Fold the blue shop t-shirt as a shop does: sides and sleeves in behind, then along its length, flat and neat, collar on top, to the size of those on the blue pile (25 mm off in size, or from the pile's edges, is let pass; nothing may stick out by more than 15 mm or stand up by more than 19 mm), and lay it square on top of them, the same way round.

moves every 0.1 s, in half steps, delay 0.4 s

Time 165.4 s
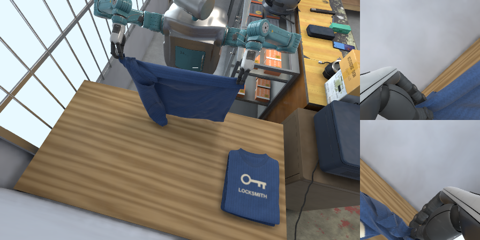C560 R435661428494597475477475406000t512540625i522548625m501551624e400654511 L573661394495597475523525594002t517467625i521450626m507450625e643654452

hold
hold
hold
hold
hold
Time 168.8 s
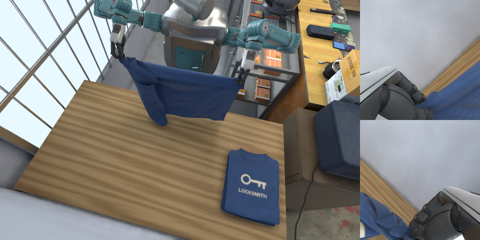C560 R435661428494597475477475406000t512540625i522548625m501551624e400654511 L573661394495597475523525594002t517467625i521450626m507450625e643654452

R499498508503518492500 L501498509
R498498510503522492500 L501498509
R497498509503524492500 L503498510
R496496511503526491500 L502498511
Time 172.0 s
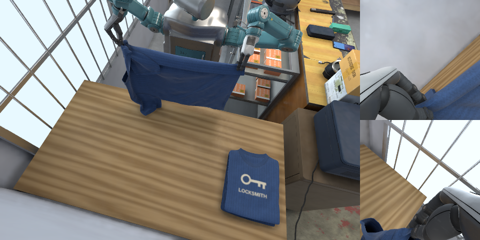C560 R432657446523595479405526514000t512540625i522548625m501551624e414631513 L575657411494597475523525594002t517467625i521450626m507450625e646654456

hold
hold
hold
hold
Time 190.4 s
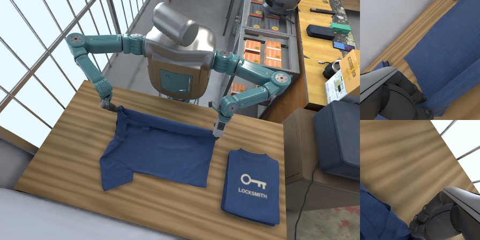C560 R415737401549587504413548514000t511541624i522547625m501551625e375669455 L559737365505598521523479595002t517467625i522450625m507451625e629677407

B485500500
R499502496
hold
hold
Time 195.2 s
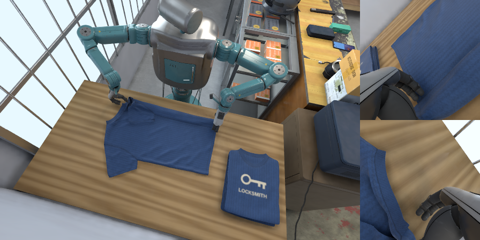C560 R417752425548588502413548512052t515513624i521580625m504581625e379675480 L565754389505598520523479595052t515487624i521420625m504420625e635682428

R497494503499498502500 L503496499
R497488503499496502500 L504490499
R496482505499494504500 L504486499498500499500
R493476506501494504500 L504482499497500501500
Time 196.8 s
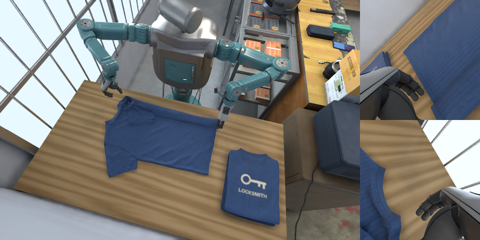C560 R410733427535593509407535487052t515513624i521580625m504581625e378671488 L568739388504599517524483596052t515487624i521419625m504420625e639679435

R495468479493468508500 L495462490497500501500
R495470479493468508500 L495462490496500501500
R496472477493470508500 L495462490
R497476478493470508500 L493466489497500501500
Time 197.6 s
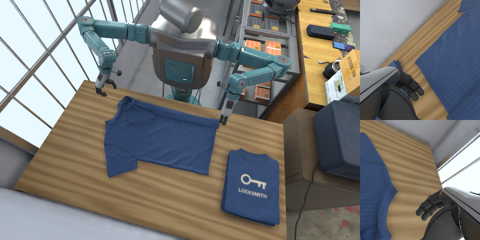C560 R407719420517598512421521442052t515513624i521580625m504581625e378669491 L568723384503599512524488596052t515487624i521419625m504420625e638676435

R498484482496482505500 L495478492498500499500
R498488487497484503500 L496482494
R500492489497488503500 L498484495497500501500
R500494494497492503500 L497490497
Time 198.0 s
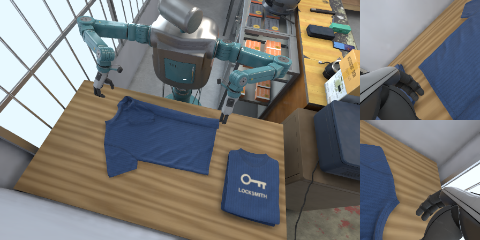C560 R406714415510599510434514427052t515513624i521580625m504581625e378669491 L566716382502599510524490597052t515487624i521419625m504420625e637675432

R499496496499494502500e501494503 L499494497
Re503490503 Le498494499
hold
hold
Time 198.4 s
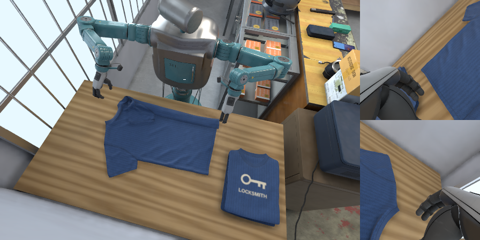C560 R405711412506600508442510419052t515513624i521580625m504581625e378668491 L565711380502600509524491597052t515487624i521419625m504420625e636673431

hold
R501504504500498500500 L501504503
R498508510501496498500 L501510504503500499500
R498516518503494499500 L500518511
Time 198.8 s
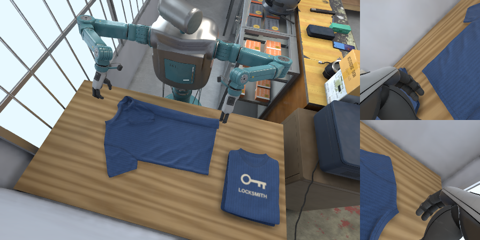C560 R405711411505600508445509417052t515513624i521580625m504581625e378667491 L565711380502600508524492597052t515487624i521419625m504420625e636673431

R499524525503492497500 L502526513503500499500
R500530530505488498500 L505532517504500499500
R498532535505486498500 L504538518504500499500
R496534539505486498500 L503540520504500499500
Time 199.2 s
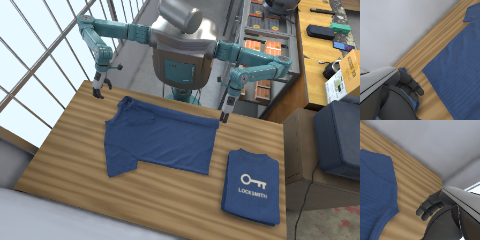C560 R405711413505600508446509416052t515513624i521580625m504581625e378668492 L565712381502600509524491597052t515487624i521419625m504420625e636673431

R496536539508486496500 L503540520504500499500
R497536537508486496500 L505540521504500499500
R498534535505486498500 L504540518504500499500
R498530533505488498500 L504534518504500499500
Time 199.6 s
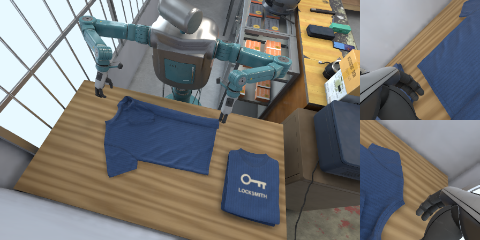C560 R405717419506599512453513413052t515513624i521580625m504581625e378673499 L566718384503599511524488596052t515487624i521419625m504420625e637675433

R498526529505490498500 L503528516503500499500
R499520521503494497500 L502522511503500499500
R500512513503496499500 L500514506
R500506506 L499506502
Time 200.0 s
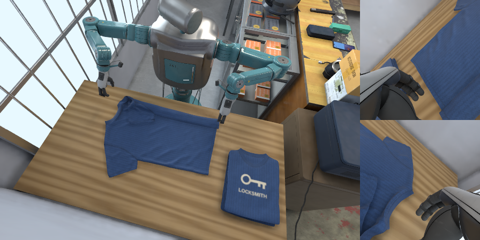C560 R404725427506598517463518409052t515513624i521580625m504581625e378680508 L567727388503599515524485596052t515487624i521419625m504420625e638678435

L500502500
hold
hold
R499500497t500495500i500505500m500505500 L502500501500502500500
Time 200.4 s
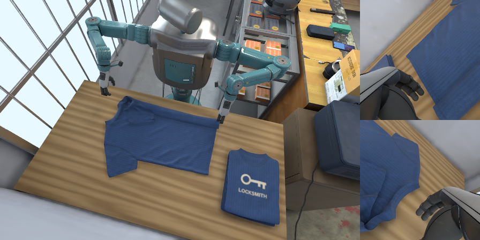C560 R404729432507598519468521408052t515513624i521580625m504581625e379683512 L567732391504599517524483596052t515487624i521419625m504420625e639679436

R500500494t500489500i500511500m500510500 L502502501500504500500
R503504491498498499500t500485500i500515500m500515500 L500502500500508500500
R504506489497498501500t500483500i500517500m500517500 L502502501500512500500
R504506484497498501500t500484499m500516500 L502504501500516500500
R505508481497498501500i500508499 L502504501500520500500
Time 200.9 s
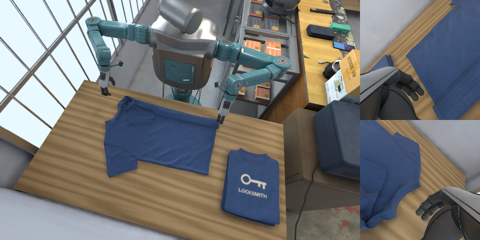C560 R404730432507598520468521408054t515512624i521582625m504582625e379683512 L567732391504599517524483596052t515487624i521419625m504420625e639679436

R507510475497498501500 L502506501500524500500
R506510472496498501500 L504506501499526502500
R506512472496498501500i500502499 L503508503499528502500
R508514473495498502500 L503508503497530501500
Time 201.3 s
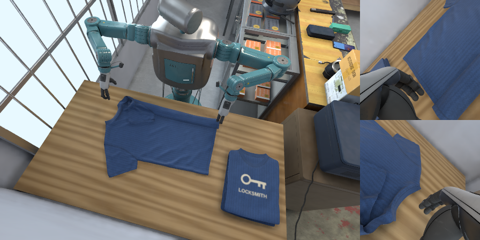C560 R405730430506598519469520407095t515492624i521602625m504602625e379682510 L568733391505599516532483593052t515487624i521419625m504420625e640679438

R509514469493498502500 L504510501499534502500
R509516469493496502500 L504512501500536500500
R507520470496496501500 L504514501500536500500
R506520472496498501500 L504516501499536502500
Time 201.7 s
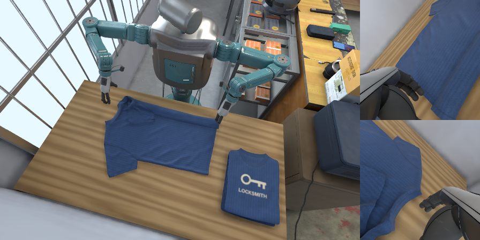C560 R406733424505599516471517406096t515488623i521603625m504606625e378680505 L568734392508599515549484585052t515487624i521419625m504420625e641680441

R508522473493498502500 L504516501497536501500
R507522475493496502500 L504518501497538501500
R503526480493496502500 L502522501500538500500
R504528482495496502500 L503524499500538500500
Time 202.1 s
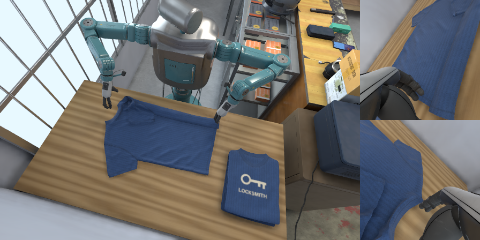C560 R408736417504599512473513405096t515488623i521601626m504606625e377678499 L569736392511599512570484570052t515487624i521419625m504420625e642681443

R503528486495498502500 L503526499500536500500
R503528491496498501500 L501526498499534502500
R502530494494498500500 L501528498499528502500
R499532496 L501528496498522499500
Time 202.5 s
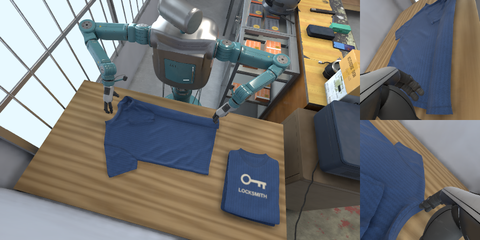C560 R409741412502600508475508404096t515488623i521601626m504606625e377677494 L570740392512599507586485548052t515487624i521419625m504420625e641681442

R501530498496500501500 L499528496498516499500
R500528500 L499528496500512500500
R499526502497500501500 L501526498500510500500
R499524502497500501500 L501524498500510500500
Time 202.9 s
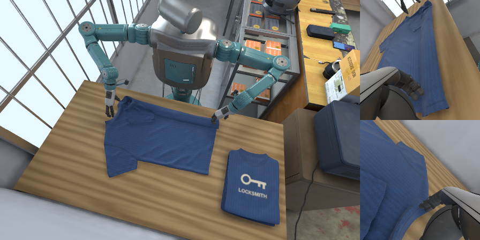C560 R409748409501600504476505403096t515488623i521601626m504606625e377678491 L570746392513599504596486526052t515487624i521419625m504420625e640682439

R499520502497500501500 L499520496500508500500e497494486
R499516502497500501500 L499516497500506500500
R500510500 L499510497
R500506500 L500508500500502500500
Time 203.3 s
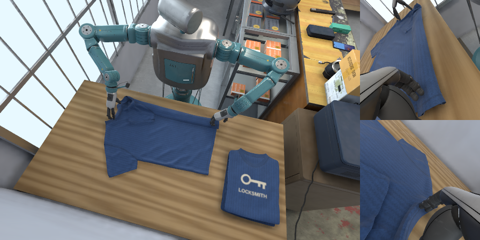C560 R409754409501600502476502403096t515488623i521601626m504606625e377680490 L570752391514599502598486516052t515487624i521419625m504420625e639682436

R497504501 L501506498i500500501
R496502501 L499506496
R491502501 L498506493i500499501
R487502502 L495506490
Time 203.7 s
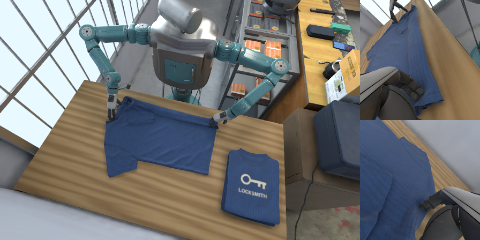C560 R409757409500600500476500403096t515488623i521601626m504607625e377681490 L570755390513599501598487511052t515487624i521420625m504420625e638682434

R483502505m499499500 L495506485
R482502504i500505498 L495506483i499496500
R482502504i500506498 L495506485
R482502504500502500500i500507498 L493506485i499495500
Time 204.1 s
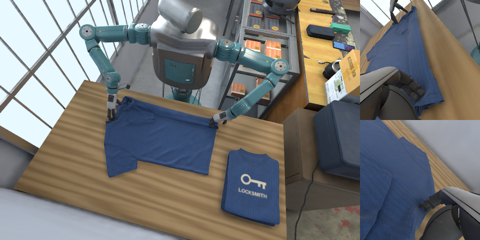C560 R408757410500600500477500403096t515488623i521601626m505607625e377681490 L569755389513599501599487511051t515487624i521422625m504420625e638682433

R484502503i500505498m499499501 L493504485i500494500
R487502502i500501500 L494504487
R489502502i500499501 L497506490i500494500
R491502501 L498506493
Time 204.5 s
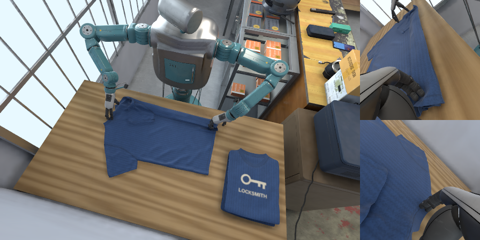C560 R405758411500600500477500403096t515488623i521603625m504607625e377681493 L568755386513599501599487510051t515487624i521423625m504420625e636681430

hold
Li499495501
R500502500
Rm500499500 Lm500501500
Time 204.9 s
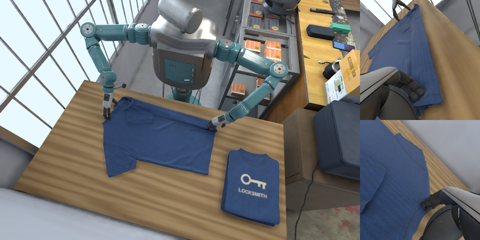C560 R402758411500600499476499403096t515488623i521607624m504607625e377682496 L567755384513599501599487511052t515487624i521421625m504419625e635681428

L501506498
Li500494500
hold
hold
hold
hold
hold
Li500496500
hold
hold
hold
Li500496501
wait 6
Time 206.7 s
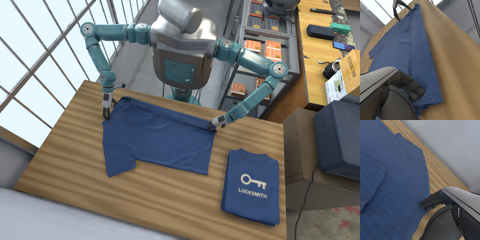C560 R402757411500600500476500403096t515488623i521606624m504606625e377682496 L567755383513599501599487511052t515487624i521420626m504420625e635681428

Rm499498500
Rm499498501
Li499495500
Rt500507501i500494501m500496500
Rt500513502i500488502m500492500 L501506503
R500498500501498498500t500516501i500485501m500489500 L503506503
R500494500500496500500t500513500i500487500m500488500 L504506508
R498490499500496500500t500511500i500490500m500488500 L504506512i501496499
R501486498500494500500t500512500i500489500m500488500 L506506517
R503482499498494499500t500508500i500495500m500488500 L510506521i502498500
R502478501497492501500t500505500i500496500m500490500 L510506525i501500500
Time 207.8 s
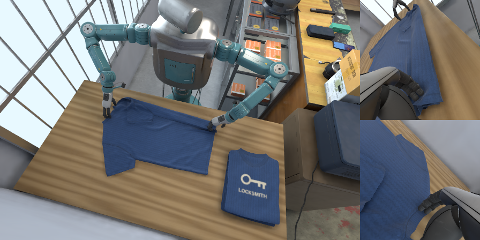C560 R402757411500600500477500403078t515502625i521592626m504597625e377682496 L567755384513599501599487511052t515487624i520419626m504420625e635681428

R502476501497490501500t500503500i500497500m500495500 L510506525i501501501m500499500
R502476501497490501500t500504500i500496500m500499500 L509506527i501502501
R502476501496488501500t501520497i500486498m500494499 L511504528i501502501
R503474503496482499500t500502500i500497500m500498500 L511506528i501503500
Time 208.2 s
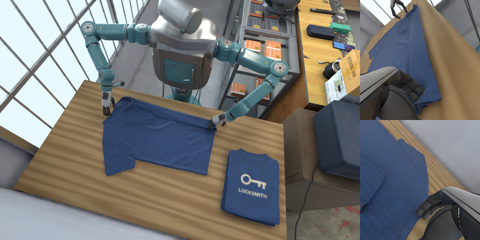C560 R402754411500600499481499402053t515514624i521581626m504582625e377681498 L568755387513599501599487511054t515487624i521416625m504420625e636682431

R505476504494476498500t500495500i500503500 L512506526i501503500
R505478504492472497500 L513506524i501503500
R507478505492468497500m500501500 L511506523i501503500
R509480505492466497500m500501500 L510506521i501503500
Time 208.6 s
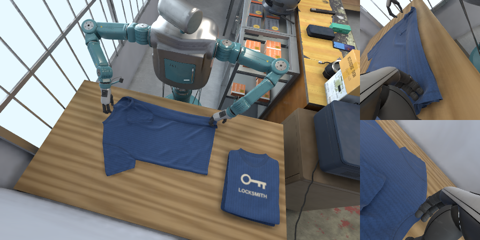C560 R402749412499600496490496401034t516525624i521572625m504576625e377681502 L570755392512599501599488511054t515487624i521417625m504419625e639682435

R509482503491466497500 L508506518i501503500
R509486503491466497500 L506504513
R511490506491464497500 L505504510i501503501
R512490507489464496500 L504506506
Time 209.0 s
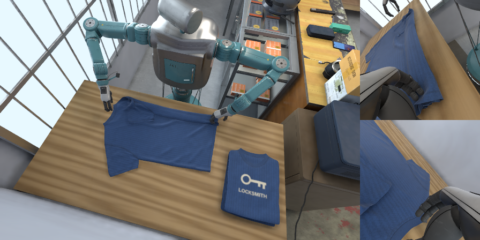C560 R403744413503600491512491401046t515516624i521578625m504577625e378682508 L571755396512599501599488511053t515487624i521419625m504419625e641683440

R513492505488464498500
R513496505490464498500 Li500502500
R515498505492462497500 Li500501500
R513498505493462495500
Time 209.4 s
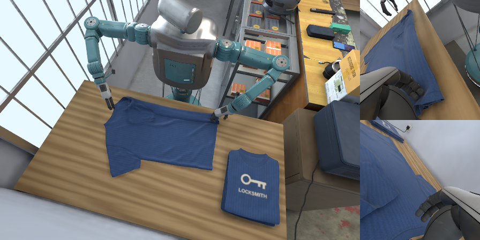C560 R406741413508599486536484408047t515516624i521578625m504578625e379683510 L572755399513599501599487511052t515487624i522420626m504419625e641683442

R514500503491464495500
R514502503492464493500
R512502502495464492500
R511502500496464492500 Li500501499
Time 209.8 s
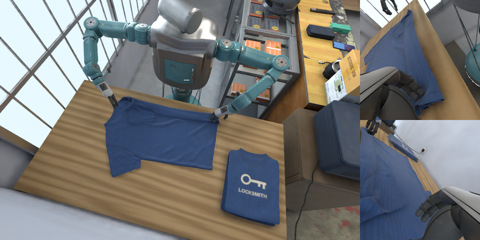C560 R409740414515597482559476422047t515516624i521578625m504578625e379683510 L572755399512599501599488511052t515487624i521420626m504419625e641683443

R511502500496466492500
R511502500495470492500
R509502499494472493500 Li500501500
R508502501496472494500 Lm500501500
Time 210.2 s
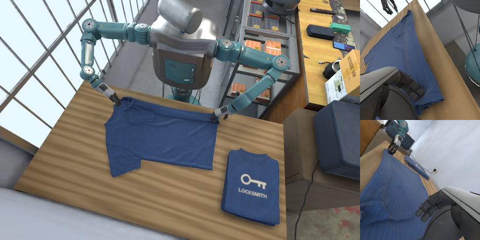C560 R412740415525595482575469442047t515516624i521578625m504578625e378682504 L572755399512599501599488511052t515487624i521420626m504419625e641683443

R508504501498474495500
R507504498498478495500 Li500501501
R507502498498482495500
R504502499499484497500
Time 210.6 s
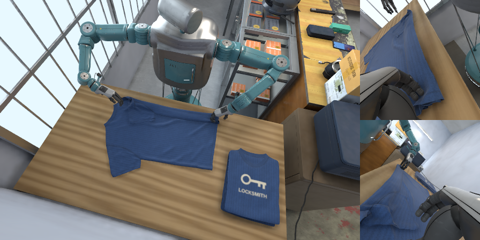C560 R414740415534593485584463461047t515516624i521578625m504578625e377681496 L572755399513599501599487511052t515487624i521420625m504419625e641683443

R504502501499488497500
R503502499499492497500
R503502499500494500500
hold
